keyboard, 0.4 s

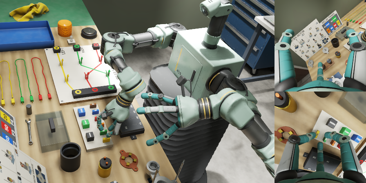R 22 890 782, -29 95 -11, -36 0 93, 28, tips 0 -22 146, 19 11 146, -19 11 146. L 121 603 597, -94 35 1, -1 -6 100, 142, tips 0 82 147, 71 -41 147, -71 -41 147. Base. Camera 971, 10 65 75, 99 -16 0

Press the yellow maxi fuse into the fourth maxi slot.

R> d1 f23 w1
